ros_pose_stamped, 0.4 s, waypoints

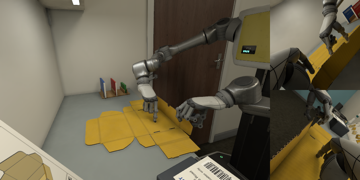R 639 -100 15, 5 2 -100, 3 100 2, 70, tips 9 -9 132, 17 107 136, 6 47 80, -11 43 71. L 562 66 43, 39 -12 -91, -85 35 -40, 23, tips 15 -23 122, 17 -78 124, 7 -47 80, -11 -43 71. Base. Camera 892 441 343, -30 -90 -32, -95 32 -2
right_pose: {position: {x: 0.6391, y: -0.1001, z: 0.0154}, orientation: {x: 0.015, y: 1.000, z: 0.009, w: 0.025}}
right_gripper: {position: 0.0701}
right_thumb: {thumb_x: 0.0089, thumb_y: -0.0093, thumb_z: 0.1323}
right_index: {index_x: 0.0169, index_y: 0.1066, index_z: 0.1356}
right_middle: {middle_x: 0.0065, middle_y: 0.0473, middle_z: 0.0804}
right_ring: {ring_x: -0.0107, ring_y: 0.0435, ring_z: 0.0713}
left_pose: {position: {x: 0.5617, y: 0.0662, z: 0.0425}, orientation: {x: -0.546, y: 0.812, z: -0.163, w: 0.128}}
left_gripper: {position: 0.0231}
left_thumb: {thumb_x: 0.0152, thumb_y: -0.0234, thumb_z: 0.1224}
left_index: {index_x: 0.0170, index_y: -0.0779, index_z: 0.1235}
left_middle: {middle_x: 0.0070, middle_y: -0.0475, middle_z: 0.0799}
left_ring: {ring_x: -0.0110, ring_y: -0.0434, ring_z: 0.0714}
base: {forward: 0.0000, left: 0.0000, turn_left: 0.000}

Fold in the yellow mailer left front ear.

right_pose: {position: {x: 0.6356, y: -0.1014, z: 0.0014}, orientation: {x: 0.010, y: 1.000, z: 0.005, w: 0.019}}
right_gripper: {position: 0.0545}
right_thumb: {thumb_x: 0.0099, thumb_y: -0.0061, thumb_z: 0.1329}
right_index: {index_x: 0.0204, index_y: 0.0977, index_z: 0.1376}
right_middle: {middle_x: 0.0065, middle_y: 0.0473, middle_z: 0.0803}
right_ring: {ring_x: -0.0104, ring_y: 0.0434, ring_z: 0.0722}
left_pose: {position: {x: 0.6004, y: 0.0627, z: 0.0459}, orientation: {x: -0.546, y: 0.812, z: -0.162, w: 0.127}}
left_gripper: {position: 0.0188}
left_thumb: {thumb_x: 0.0152, thumb_y: -0.0274, thumb_z: 0.1214}
left_index: {index_x: 0.0170, index_y: -0.0739, index_z: 0.1225}
left_middle: {middle_x: 0.0070, middle_y: -0.0475, middle_z: 0.0789}
left_ring: {ring_x: -0.0110, ring_y: -0.0434, ring_z: 0.0704}
base: {forward: 0.0000, left: -0.0002, turn_left: 0.001}
